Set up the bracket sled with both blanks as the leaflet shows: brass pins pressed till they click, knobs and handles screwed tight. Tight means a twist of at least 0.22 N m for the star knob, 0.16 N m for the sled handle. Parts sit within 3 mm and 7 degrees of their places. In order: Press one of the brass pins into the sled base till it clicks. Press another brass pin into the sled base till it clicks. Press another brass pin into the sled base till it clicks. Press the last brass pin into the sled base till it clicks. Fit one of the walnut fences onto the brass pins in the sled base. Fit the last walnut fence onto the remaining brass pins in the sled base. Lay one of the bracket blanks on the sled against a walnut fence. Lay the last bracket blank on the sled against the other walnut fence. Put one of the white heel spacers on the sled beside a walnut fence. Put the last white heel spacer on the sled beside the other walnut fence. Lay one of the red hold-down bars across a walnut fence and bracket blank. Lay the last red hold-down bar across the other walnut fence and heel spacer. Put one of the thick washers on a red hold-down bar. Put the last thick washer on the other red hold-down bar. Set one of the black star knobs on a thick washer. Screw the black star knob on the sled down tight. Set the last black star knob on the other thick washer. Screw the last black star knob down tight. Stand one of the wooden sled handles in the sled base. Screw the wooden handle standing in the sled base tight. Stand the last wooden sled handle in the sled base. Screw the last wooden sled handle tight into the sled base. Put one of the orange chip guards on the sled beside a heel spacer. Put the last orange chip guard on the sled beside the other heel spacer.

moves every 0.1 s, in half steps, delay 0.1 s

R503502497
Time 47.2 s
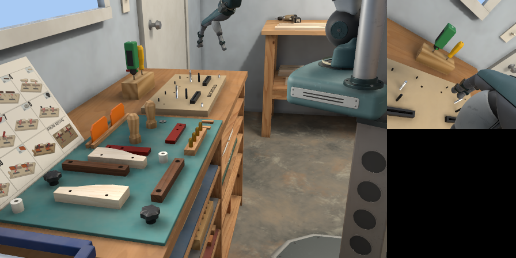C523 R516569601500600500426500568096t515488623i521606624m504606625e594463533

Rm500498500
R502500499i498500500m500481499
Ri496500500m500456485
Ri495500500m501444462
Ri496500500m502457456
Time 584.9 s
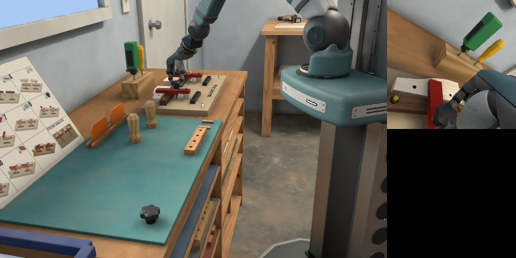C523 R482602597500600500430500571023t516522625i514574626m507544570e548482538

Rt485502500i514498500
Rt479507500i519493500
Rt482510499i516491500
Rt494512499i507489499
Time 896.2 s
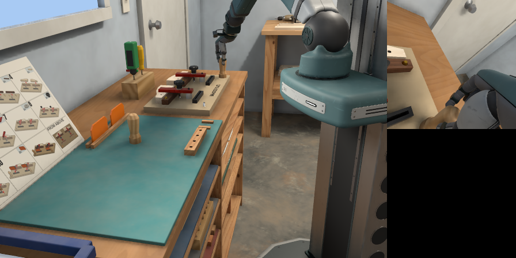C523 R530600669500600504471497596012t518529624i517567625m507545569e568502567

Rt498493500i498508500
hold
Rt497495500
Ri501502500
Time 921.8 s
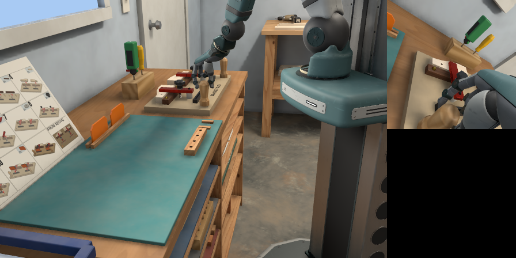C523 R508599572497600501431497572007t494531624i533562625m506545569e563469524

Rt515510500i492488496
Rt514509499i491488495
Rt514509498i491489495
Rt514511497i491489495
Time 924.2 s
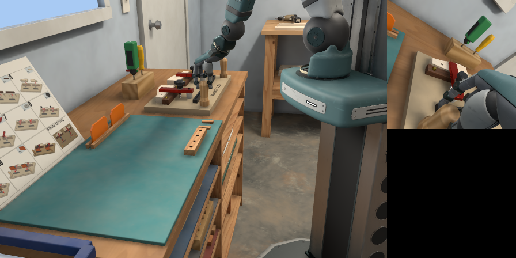C523 R508599572497600501431497572007t500531625i530562626m506545569e563469524

Rt514514496i492487495
Rt514515495i493486495
Ri493485495
Rt510517494
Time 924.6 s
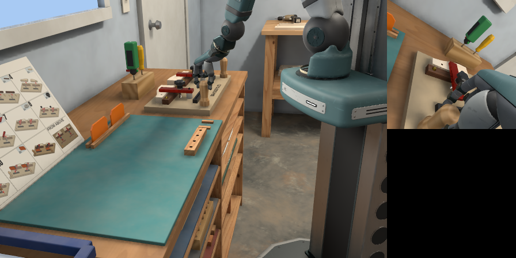C523 R507599572497600501431497572015t508526625i522567626m506545569e563469524

Rt502499499i496501500
Rt499497499i499504500
Rt497496500i499505500
Rt494497500i504503500
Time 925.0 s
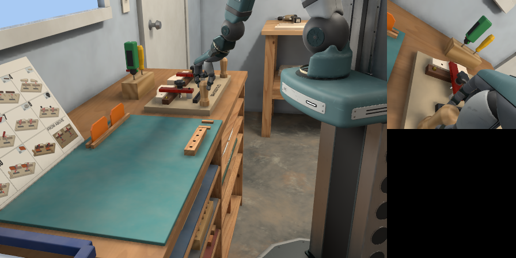C523 R507599572497600501431497572018t515524624i516569626m506545569e563469524

Rt488501500i510499500
Rt483506500i516494500
Rt483510499i515491499
Rt492511499i508490499
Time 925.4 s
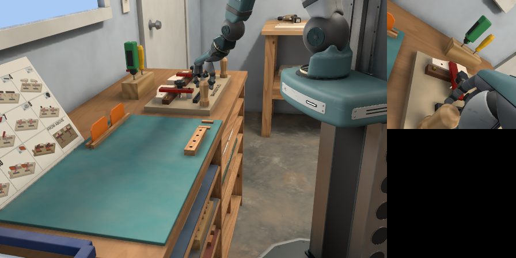C523 R508599572497600501431497572021t503522624i525571626m506545569e563469524

Rt503513500i498488498
Rt512515500i492485497
Rt513515499i491484495
Rt515509500i493488496
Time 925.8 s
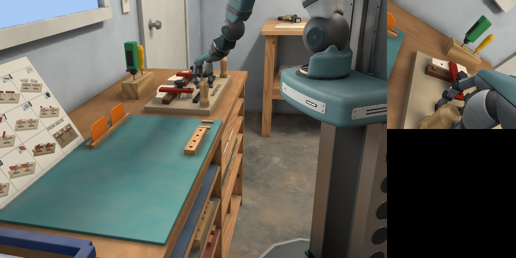C523 R508599572497600501431497572005t496533624i531561626m506545569e563469524

Ri493488496
Rt516509498i492488495
Rt516510498i491488495
Rt516511497i491488495
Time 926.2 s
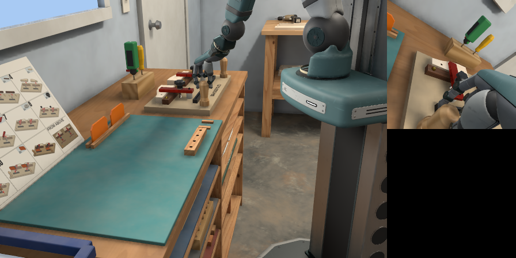C523 R508599573497600501431497572007t499531624i529562626m506545569e563469524

Rt516513496i492487495
Rt515515495i493486495
Rt514516495
Ri497484495
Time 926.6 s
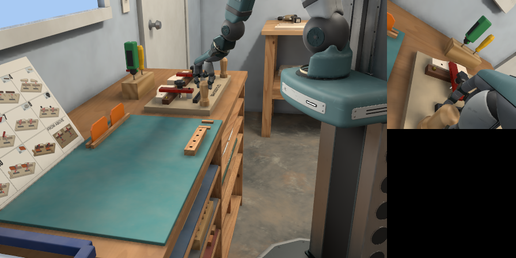C523 R507599572497600501431497572014t506527624i521567626m506545569e563469524

Rt503497500i497503500
Rt501495500i499505500
Rt498495500i502504500
Rt491498500i508501500
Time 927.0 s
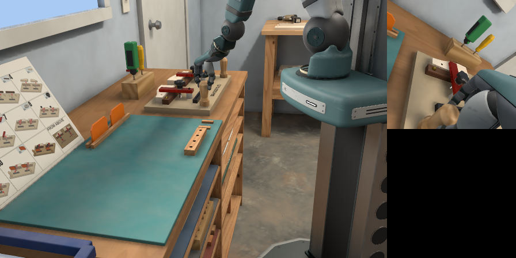C523 R508599572497600501431497572020t513523624i515571626m506545569e563469524

Rt485504500i514496500
Rt482509500i516492500
Rt488510499i511490499
Rt498512500i502489499
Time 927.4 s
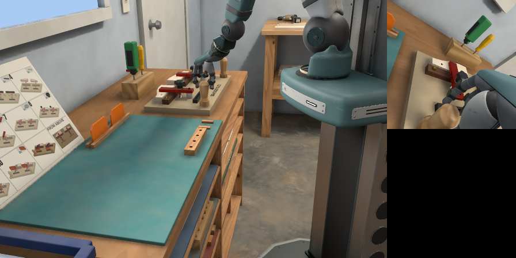C523 R508599572497600501431497572018t499524625i529569626m506545569e563469524

Rt509515500i494486497
Rt514516499i491484496
Rt515510500i492488496
hold
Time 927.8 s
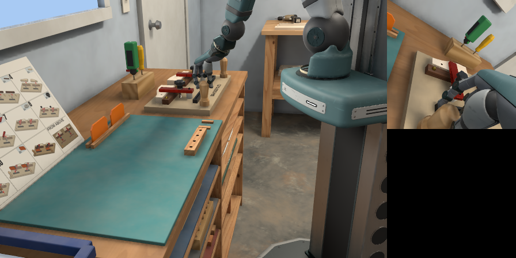C523 R508599572497600501431497572005t496533624i531561626m506545569e563469524

Rt515509499i492488495
Rt515511498i492488495
Rt516512497i492488495
Rt515513496i492487495
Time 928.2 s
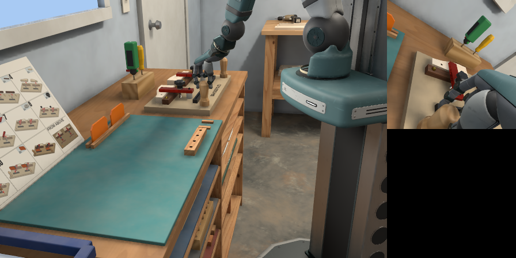C523 R507599572497600501431497572009t500530625i527564626m506545569e563469524

Rt515514495i493486495
Rt514516495i494485495
Rt512517495
Rt504499500i497502500
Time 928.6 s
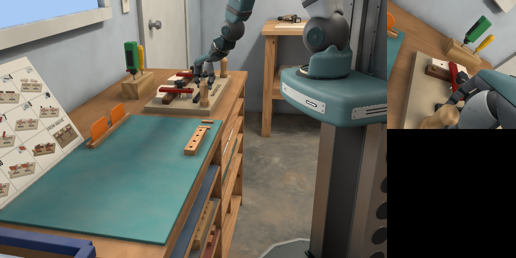C523 R507599573497600501431497572016t509526624i518567626m506545569e563469524

Rt501496500i499505500
Rt500495500
Rt495497499i505502499
Rt488501500i512498500
